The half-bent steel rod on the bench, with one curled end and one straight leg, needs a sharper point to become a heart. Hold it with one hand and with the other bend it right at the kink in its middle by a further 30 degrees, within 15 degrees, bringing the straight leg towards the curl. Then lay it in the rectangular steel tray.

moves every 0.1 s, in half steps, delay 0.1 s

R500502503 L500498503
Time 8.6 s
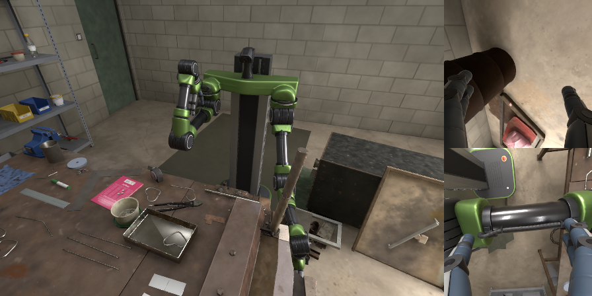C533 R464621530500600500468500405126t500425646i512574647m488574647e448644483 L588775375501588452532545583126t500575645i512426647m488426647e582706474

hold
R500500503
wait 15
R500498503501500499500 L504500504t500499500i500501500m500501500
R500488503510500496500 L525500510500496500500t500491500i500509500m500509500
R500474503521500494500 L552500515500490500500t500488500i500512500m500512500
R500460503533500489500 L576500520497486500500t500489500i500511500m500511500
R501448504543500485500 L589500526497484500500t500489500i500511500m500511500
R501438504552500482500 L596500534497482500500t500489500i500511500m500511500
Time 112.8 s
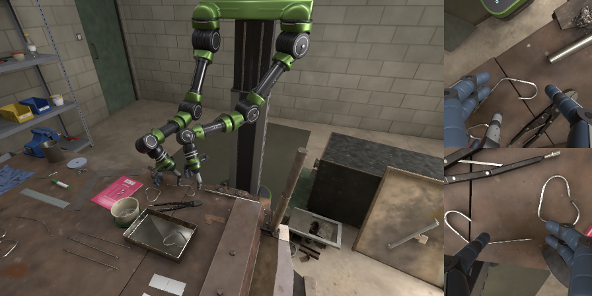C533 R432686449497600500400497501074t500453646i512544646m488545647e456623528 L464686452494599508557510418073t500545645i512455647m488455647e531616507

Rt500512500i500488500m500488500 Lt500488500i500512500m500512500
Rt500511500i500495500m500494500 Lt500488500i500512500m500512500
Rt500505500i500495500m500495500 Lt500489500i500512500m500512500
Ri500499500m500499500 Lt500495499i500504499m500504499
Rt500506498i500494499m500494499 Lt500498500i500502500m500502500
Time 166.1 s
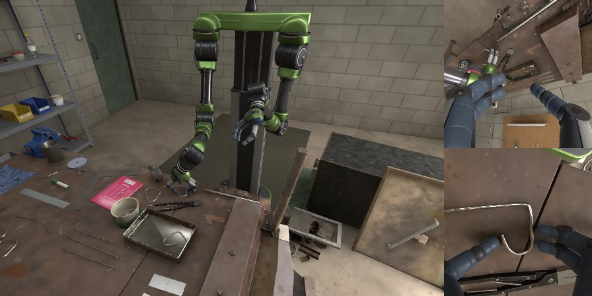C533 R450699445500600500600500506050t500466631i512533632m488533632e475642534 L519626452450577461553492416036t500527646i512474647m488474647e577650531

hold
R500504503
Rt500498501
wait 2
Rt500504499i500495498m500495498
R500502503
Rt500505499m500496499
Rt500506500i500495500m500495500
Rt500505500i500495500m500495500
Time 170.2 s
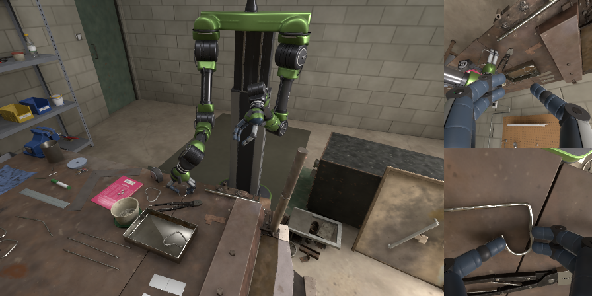C533 R450699445500600500600500506033t500476628i512526630m488525631e475642534 L519626452450577461553492416036t500527646i512474647m488474647e577650531

R500492503
R500492503
R500488503
R501486504
R501482504
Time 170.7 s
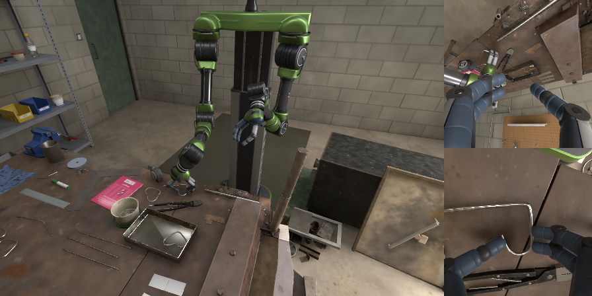C533 R450697445500600500600500507033t500476628i512526630m488525631e475642534 L519626452450577461553492416036t500527646i512474647m488474647e577650531

R501478501
R501474501i500492498m500492497
R501472501
R500476503
hold
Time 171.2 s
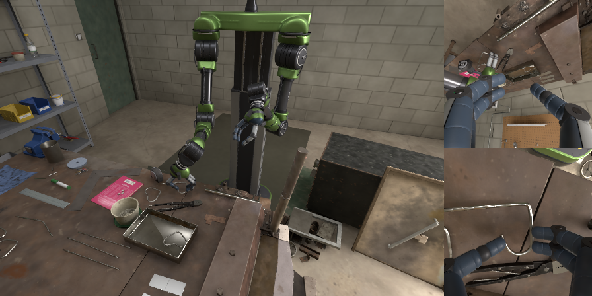C533 R450692445500600500600500506033t500476628i512526630m488525631e475642534 L519626452450577461553492416036t500527646i512474647m488474647e577650531

hold
hold
hold
R501482499 L499498501499500501500
R499464493 L497494500
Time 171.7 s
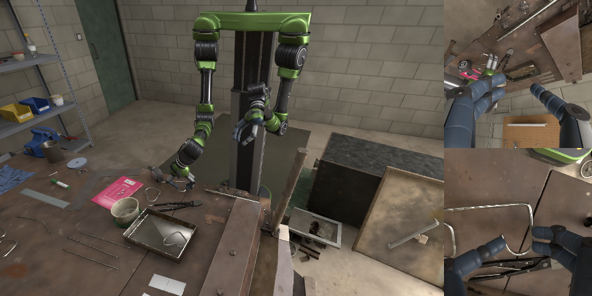C533 R450691445500600500600500507033t500476628i512526630m488525631e475642534 L519626452450577461553492416036t500527646i512474647m488474647e577650531

R496442484499496499500 L496488498497500503500
R494426476499490499500 L494484497497500503500
R490412463499486496500 L494482497496500504500
R489402450497482494500 L493480495496500504500
R484390433495480494500 L493478495496500504500
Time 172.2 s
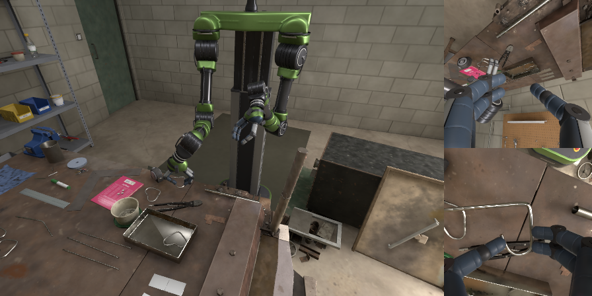C533 R449677439502600499599498512033t500476628i512526630m488525631e474639528 L518624451448575460553492416036t500527646i512474647m488474647e576649530

R482382419495478494500 L492478494496500504500
R479376406493478495500 L490476495496500504500
R476374394492476494500 L492476497494500505500
R474374386490476495500 L492476497
R474374380490474495500 L493474495494500505500
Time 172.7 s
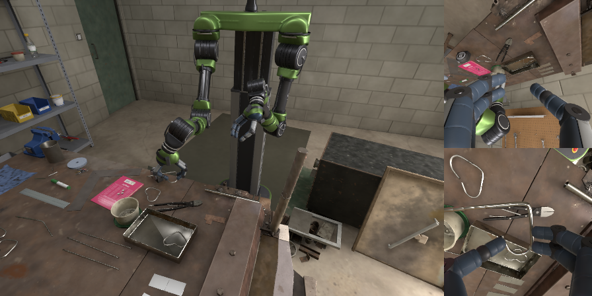C533 R445655421507600495596495527033t500476628i512526630m488525631e470627511 L516619449446573457553491416036t500527646i512474647m488474647e573649527

R474380377489474497500 L493474495494500505500
R474386380489474497500 L493474495
R475398387489476500500 L492476497496500504500
R476408397489476500500 L492478497496500504500
R478422408489478500500 L493478498496500504500
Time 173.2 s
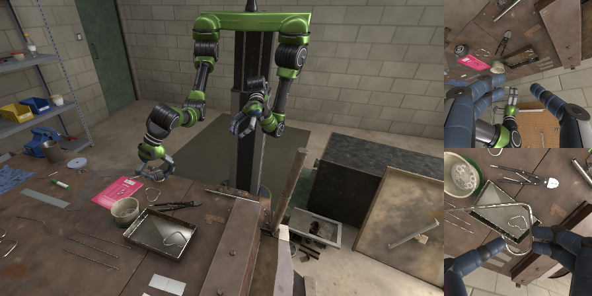C533 R440634398510599491590495543033t500476628i512526630m488525631e465605493 L514614448444570455554490416036t500527646i512474647m488474647e570648524

R481436420489480500500 L496480498496500504500
R486448434490484501500 L496482498494500503500
R488460449490486501500 L497484500
R493474469
R495486486 L499494501499500501500
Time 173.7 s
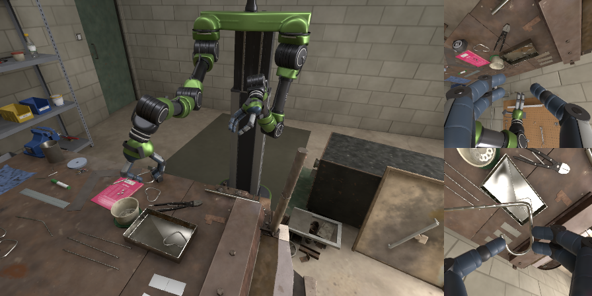C533 R437624384511598486585498553033t500476628i512526630m488525631e462589486 L514611447443568453554488417036t500527646i512474647m488474647e569648523

hold
hold
R501498504499500501500
hold
hold
hold
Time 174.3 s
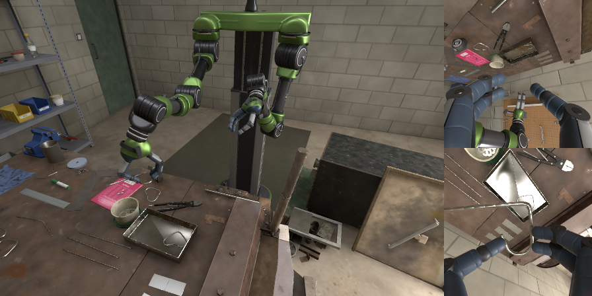C533 R436624383511598485584499554033t500476628i512526630m488525631e462588485 L513611447443567453554488417036t500527646i512474647m488474647e569648523

R503504506 L501506504
R501514507e496492493 L501514504e496514493
R501526507e496506493 L501528504e496526493
R501540507e496522493 L500542503e493542490
R501554504e496530493 L500554503e496552493
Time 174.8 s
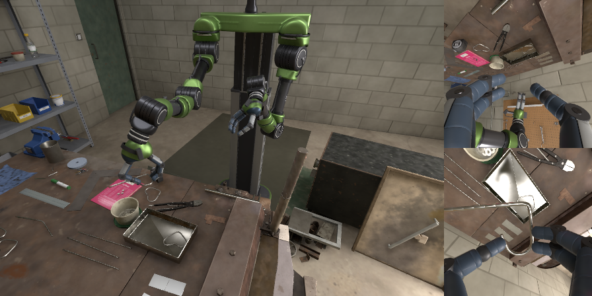C533 R436626383511598485584499554033t500476628i512526630m488525631e462590485 L513613447443567453554488417036t500527646i512474647m488474647e569649523

R501566504e497538494 L500566503e503558500
R501568504e497540494 L500568503e504560502
R501564507e497540494 L500566503e501558499
R501560507e497538494 L500562503e499558496
R501558507e496538493 L500562503e497558494
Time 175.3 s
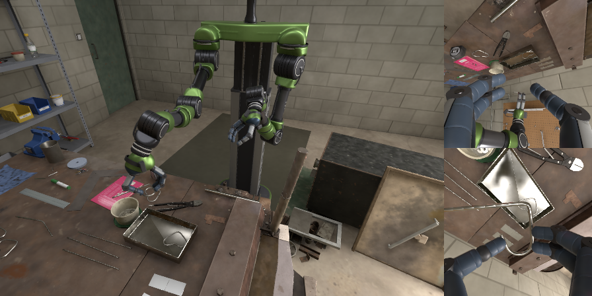C533 R436639383511598485584499554033t500476628i512526630m488525631e462603485 L513626447443567453554488417036t500527646i512474647m488474647e570662524

R501560507e496538493 L501562501e497558494
R503558506e498538491 L501560501e496558493
R503558506e498538491 L501560501e496558493
R503560506e496538493 L501560504e497558494
R501558504e496538493 L501558504e496558493
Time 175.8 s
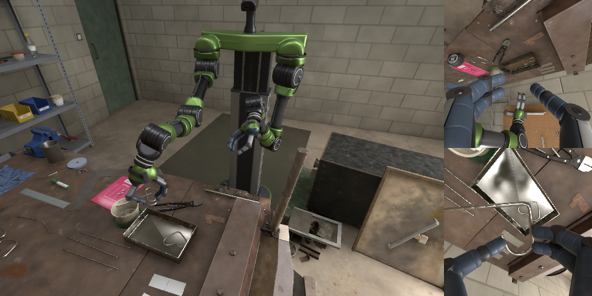C533 R436651383511598485584499554033t500476628i512526630m488525631e462614485 L513638447443567453554488417036t500527646i512474647m488474647e570673524

R500558506e496538493 L500560503e496558493
R500558506e496540493 L500560503e496558493
R501558507e497540494 L500560503e496558493
R503558506e497540494 L500558503e496558493
R503556506t500508498i500491497m500491496e497538494 L500556503e495558491
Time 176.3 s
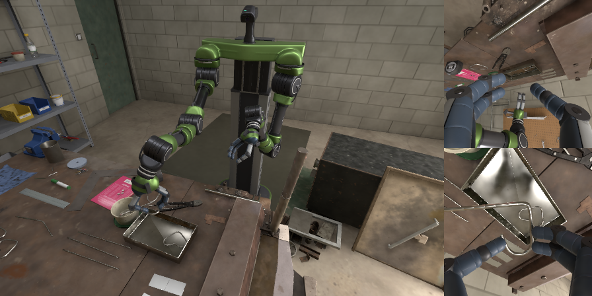C533 R436662383511598485584499554033t500476628i512526630m488525631e462625485 L513649447443567453554488417036t500527646i512474647m488474647e570685524

R501556504e496538493 L501556501e495558491
R501556504e496538493 L501558501e496558493
R500558506t500510496e497540494 L501560501e497558494
R500556506e497540494 L500558503e497558494
R501550507e496538493 L500552503e493556490
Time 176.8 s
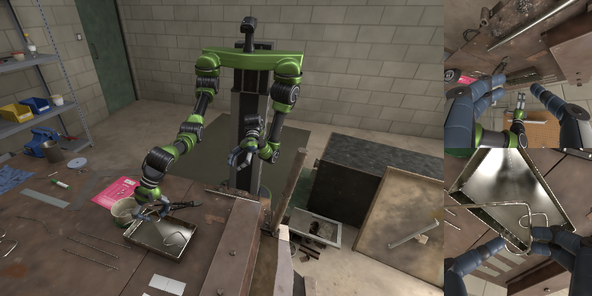C533 R436673383511598485584499554033t500474630i512524630m488524630e462636485 L513660447443567453554488417036t500527646i512474647m488474647e570696524

R503540506e498532491 L500542503e488550484
R501526504e498516491 L500528503e488536484
R501514504
hold
Rt500511495i500493497m500494497
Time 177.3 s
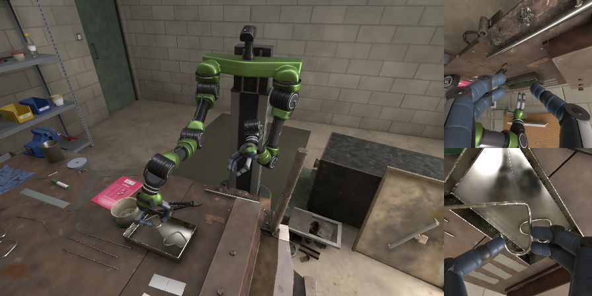C533 R436678383511598485584499554033t500474630i512524630m488524630e462643485 L513665447443567453554488417036t500527646i512474647m488474647e568702522

hold
hold
R505504506501502501500
R508506506503504503500
R510512507504506504500
R510518507505506506500
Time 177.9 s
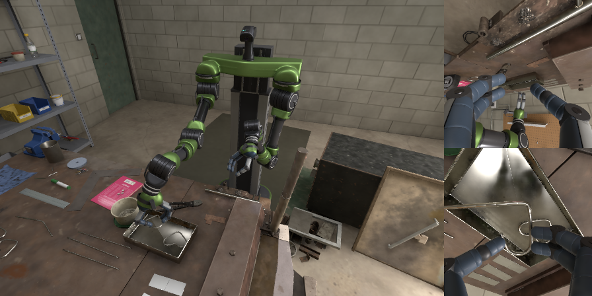C533 R437679383510599486585499553033t500475630i512525630m488524630e462643485 L513665447443567453554488417036t500527646i512474647m488474647e568703522

R508526506
R505532506
R505536506
R503536506
R501532507
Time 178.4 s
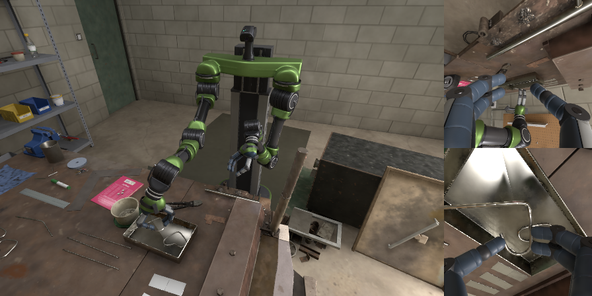C533 R438685384507599488586500551033t500475630i512525630m488524630e464643485 L513665447443567453554488417036t500527646i512474647m488474647e568703522

R501524507
R500516506
hold
hold
hold
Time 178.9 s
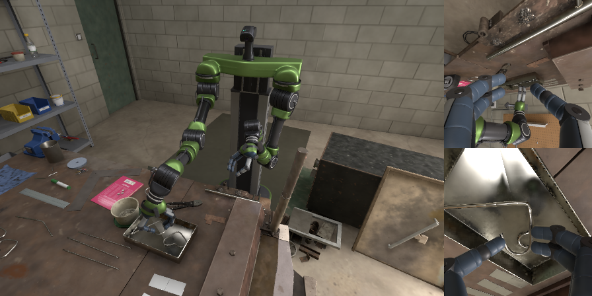C533 R437688384507599488586500551033t500475630i512525630m488524630e464644485 L513665447443567453554488417036t500527646i512474647m488474647e568703522

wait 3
R502498509
hold
R502498509
hold
Rt500511494m500494498
hold
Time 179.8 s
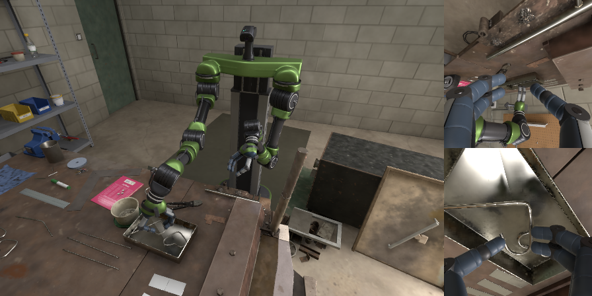C533 R438688384507599488586500551033t500475630i512525630m488524630e464645486 L513665447443567453554488417036t500527646i512474647m488474647e568703522

hold
R501500507
R498504507
R498510507
R495512507499502501500
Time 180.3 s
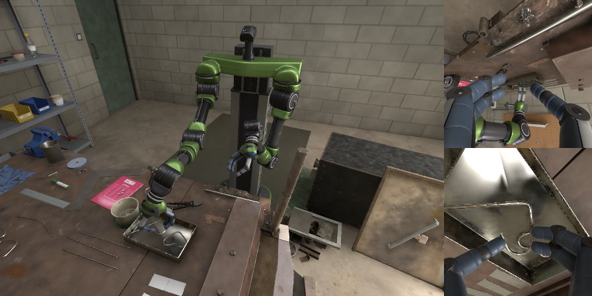C533 R438688384507599488586500551033t500475629i512525630m488524631e464645486 L513665447443567453554488417036t500527646i512474647m488474647e568703522

R495514507
R497514506
R497514506
R500516506
R500514506
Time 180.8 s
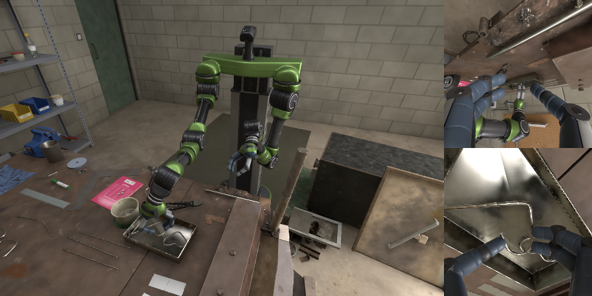C533 R437692384507599488587500550033t500475629i512525630m488524631e463646486 L513665447443567453554488417036t500527646i512474647m488474647e568703522

R501514507
R501514507
R501516507
R501516507
R501514507
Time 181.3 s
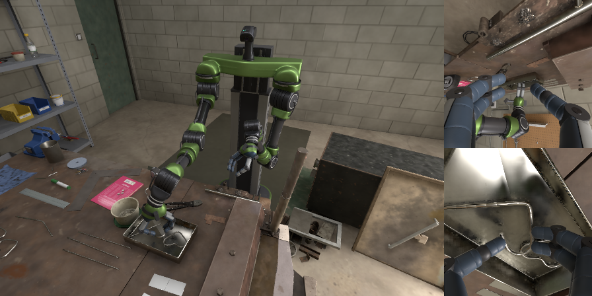C533 R437694384507599487587501550033t500475629i512525630m488524631e463647486 L513665447443567453554488417036t500527646i512474647m488474647e568703522

R501510507
hold
hold
hold
hold
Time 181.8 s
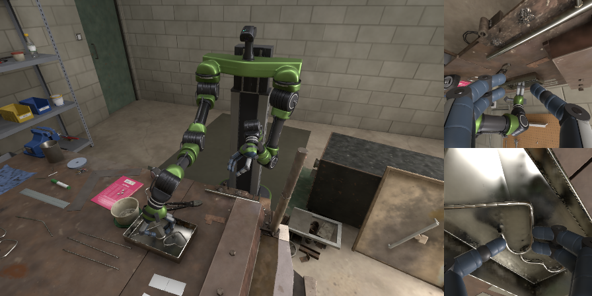C533 R436696384506599487586501550033t500476628i512526630m488525632e464647487 L513665447443567453554488417036t500527646i512474647m488474647e568703522

R503502506
R503504506
hold
R500504506499500499500
hold
hold
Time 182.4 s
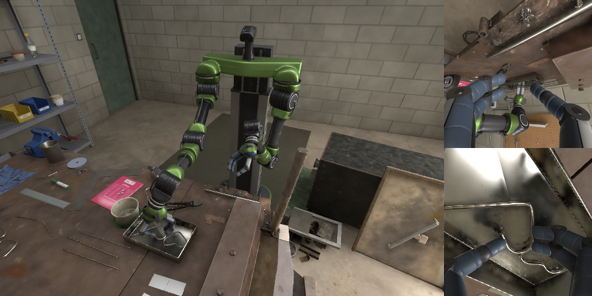C533 R437697384507599487586501550032t500476628i512526630m488525632e463647487 L513665447443567453554488417036t500527646i512474647m488474647e568703522

hold
hold
Rt500505498i500495499m500496498
Rt500501500i500499500m500500499
Rt500498500i500501500m500502500
Rt500497500i500503500m500503500
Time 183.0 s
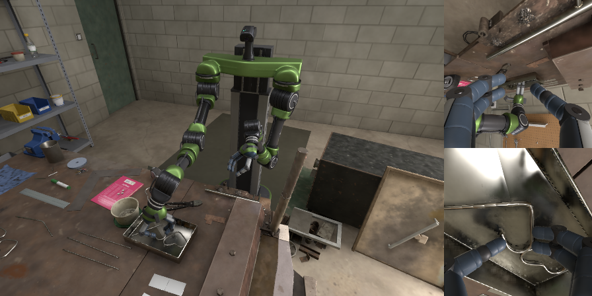C533 R436697384507599487587500550033t500476629i512526630m488525631e463648487 L513665447443567453554488417036t500527646i512474647m488474647e568703522

Rt500495500i500505500m500505500
R503498506t500492501i500507503m500508501
Rt500493502i500504502m500506501
hold
Ri500502500m500501500
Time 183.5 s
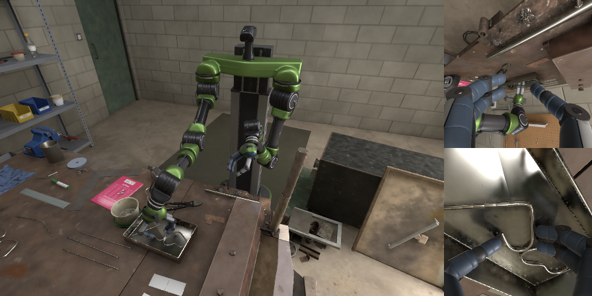C533 R436697384507599487587500550048t500467630i512532632m488533632e463648487 L513665447443567453554488417036t500527646i512474647m488474647e568703522

hold
hold
Ri500502501
hold
hold
hold
R501500507
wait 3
R501488507
R501474507
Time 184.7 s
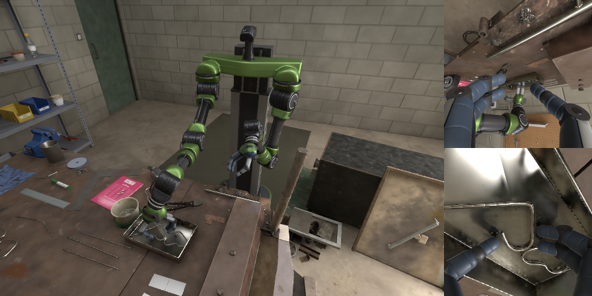C533 R437697384507599487587500550050t500466630i512533632m488533632e463648487 L513665447443567453554488417036t500527646i512474647m488474647e568703522

R501448504
R501424504i500499500
R502400509
R505384517
R510378532
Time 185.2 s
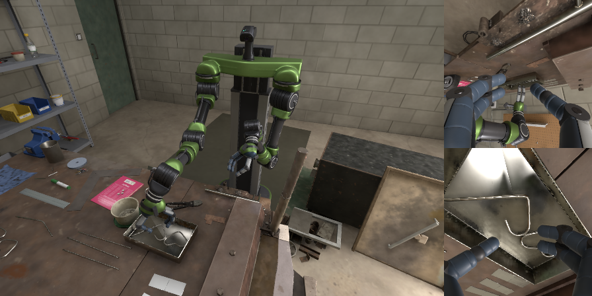C533 R437683385507599487587501550050t500466630i512533632m488533632e463645486 L513665447443567453554488417036t500527646i512474647m488474647e568703522

R516380547
R523392566
R528404580
R529418588
R529434585
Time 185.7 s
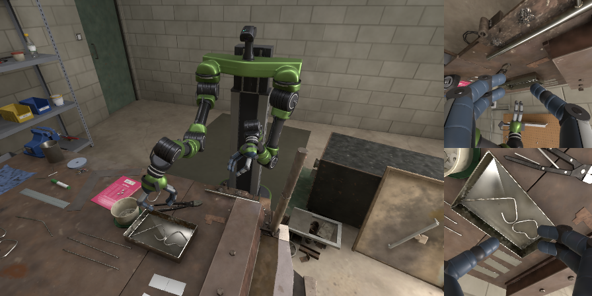C533 R440663396507599486587501550050t500466630i512533632m488533632e465650488 L513665447443567453554488417036t500527646i512474647m488474647e568703522

R520454563
hold
hold
hold
hold
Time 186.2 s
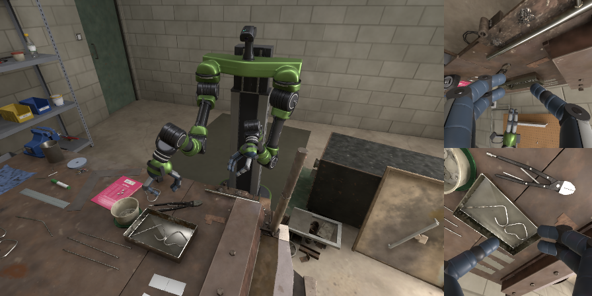C533 R443657403507599487587501550050t500466630i512533632m488533632e466653489 L513665447443567453554488417036t500527646i512474647m488474647e568703522

hold
hold
hold
hold
hold
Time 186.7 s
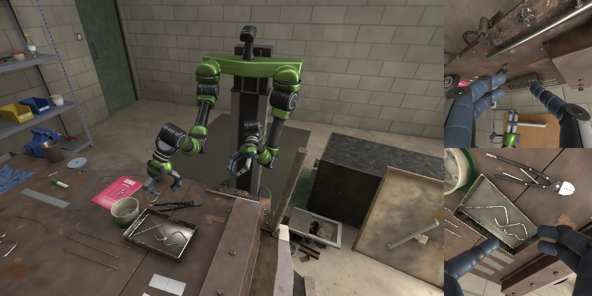C533 R443657403507599487587500550050t500466630i512533632m488533632e465653489 L513665447443567453554488417036t500527646i512474647m488474647e568703522

R501500501
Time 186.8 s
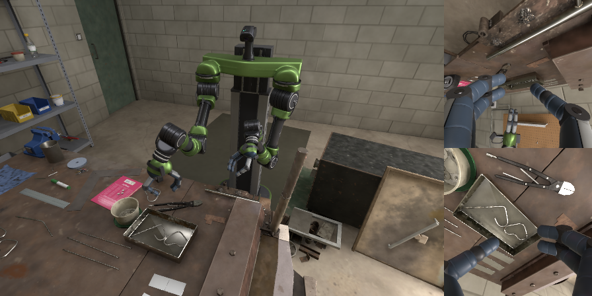C533 R443657403507599487587500550050t500466630i512533632m488533632e465653489 L513665447443567453554488417036t500527646i512474647m488474647e568703522

hold
hold
hold
R500500503
done
